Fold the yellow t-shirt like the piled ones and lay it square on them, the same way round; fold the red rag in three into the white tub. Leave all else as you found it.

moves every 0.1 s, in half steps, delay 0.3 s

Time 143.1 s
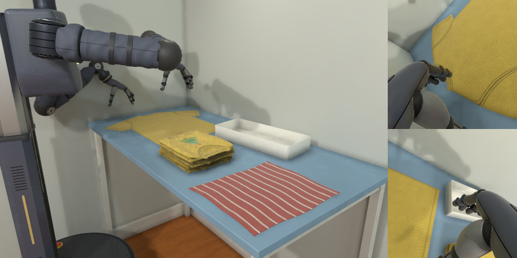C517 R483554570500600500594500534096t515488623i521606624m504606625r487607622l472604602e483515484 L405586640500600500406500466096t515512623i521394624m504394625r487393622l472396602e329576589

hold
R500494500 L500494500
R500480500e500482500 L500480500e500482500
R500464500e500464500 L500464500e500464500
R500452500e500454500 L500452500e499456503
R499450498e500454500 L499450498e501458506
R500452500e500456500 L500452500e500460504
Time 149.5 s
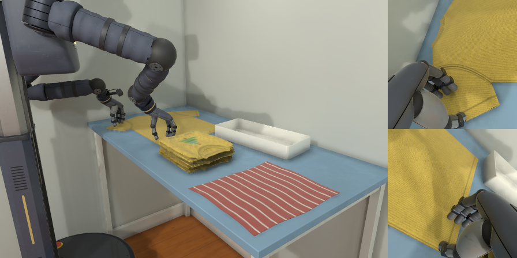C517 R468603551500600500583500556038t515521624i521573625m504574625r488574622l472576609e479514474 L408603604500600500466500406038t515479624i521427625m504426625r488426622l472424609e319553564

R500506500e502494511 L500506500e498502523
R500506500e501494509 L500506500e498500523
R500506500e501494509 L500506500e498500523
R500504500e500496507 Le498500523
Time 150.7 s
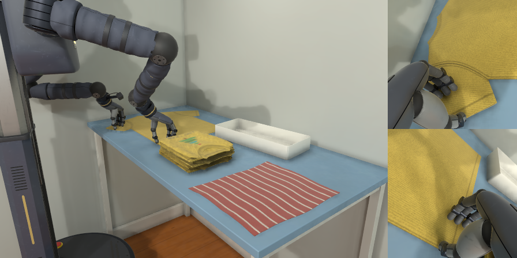C517 R468607551500600500583500556038t515521624i521573625m504573625r488574622l472576609e480510481 L408606604500600500466500406038t515479624i521427625m504427625r488426622l472424609e318553579

hold
hold
hold
hold
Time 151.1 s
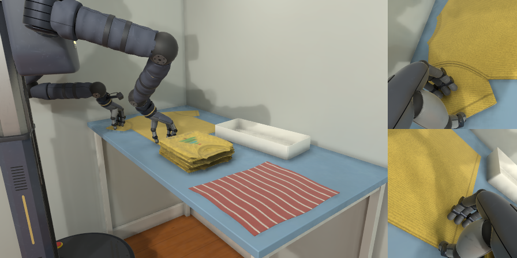C517 R468607552500600500583500556038t515521624i521573625m504573625r488574622l472576609e480510481 L408606604500600500466500406038t515480624i521427625m504426625r488426622l472424609e318553580

hold
R499504498502500499500 L499502498502500499500
R497506499 L497504499
R497508499502500496500i501501500 L499504498504500500500
Rt500499500 L500504500m500501500
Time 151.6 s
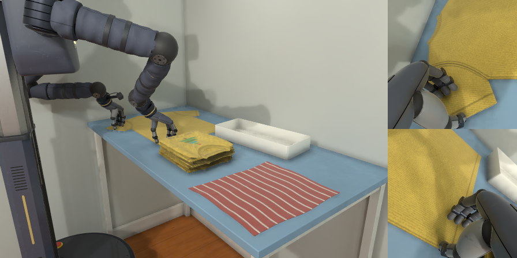C517 R468606551500600500583500556038t515521624i521573625m504573625r488574622l472576609e480510481 L408606604500600500466500406039t515480624i521427625m504426625r488426622l472424609e318553579

R503506501 L501506502
R502506499 L501506502
hold
Ri499500500 Lm500499500
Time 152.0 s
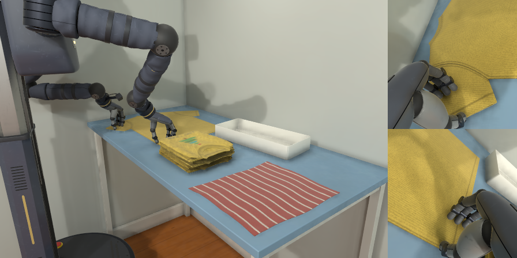C517 R467607552502600501582498556038t514521624i522574625m504574625r488574622l472576609e480504488 L407606604501600502466503406038t515480624i521427625m504427625r488426622l472424609e317553579

Rm500499500 Lt500500501
Rt501498501
Rt501498501
hold
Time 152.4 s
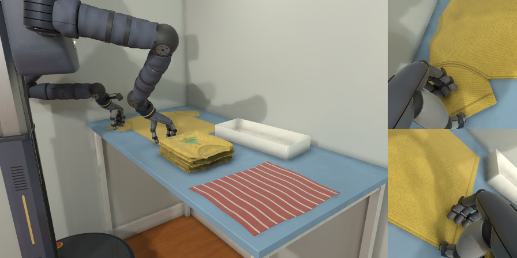C517 R467607551502600501583498556038t515521624i521574625m504574625r488574622l472576609e480504489 L408606604501600502466502406038t515480624i521427625m504427625r488426622l472424609e317553579

Rt501500500r500496500l500496500 Lt500498500r500504500l500504500
R501506502t501507499i500497500m500498500r500494500l500494500 L499506503t501493499i500503500m500502500r500506500l500506500
R503504501t501513497i500493499m500496499 L500506504t501488497i500506499m500503499
R504504502t502522495i500489498m500494499 Lt501481495i500510498m500505499
R504504502t502523493i500487497m500493498r500498500l500498500 L503504505t502478493i500512497m500507498r500502500l500502500
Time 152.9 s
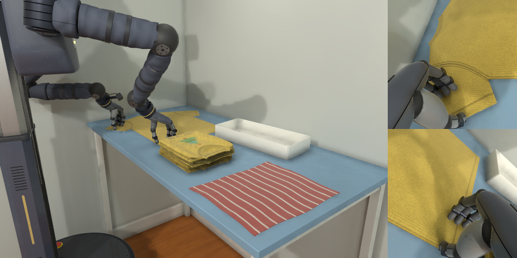C517 R467607551502600501583498556037t515521624i521573625m504573625r488572622l472574609e480504489 L408606604501600502466502406038t515479625i521427625m504426625r488428622l472426609e317553579

R502504503m500494499r500497500l500497500 Lt501485496r500502500l500502500
Rt500507498i500494499m500495499r500495500l500495500 L501502502t501490497i500507498m500505499r500503500l500504500
R503502501t500500501i500497500m500497500l500495500 L499504503t500496500i500504500m500504500r500504500l500504500
Rt499499502m500498501r500496500l500496500 L500504504t500498500r500504500l500504500
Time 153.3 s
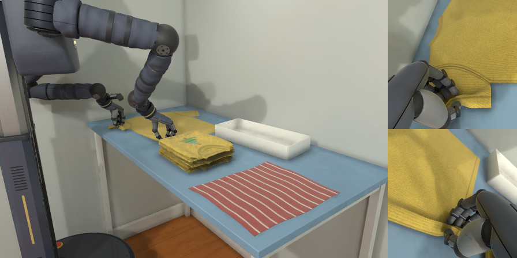C517 R468607552502600501583498556005t517544619i521562623m504566623r488567622l472569609e480504489 L408607605501600503466503406008t517458619i521438623m504433623r488433622l472431609e317553579

R504504502t499498502r500497500l500497500 L502504503r500504500l500503500
Rm500498501r500497500l500497500 L502504503t500498500i500504500m500502501r500504500l500503500
R504504502r500497500l500497500 L500504504t500498500i500503500l500503500
R504506502t500503499i500497500m500498500 L500506504t501494498i500505499m500503500r500502500
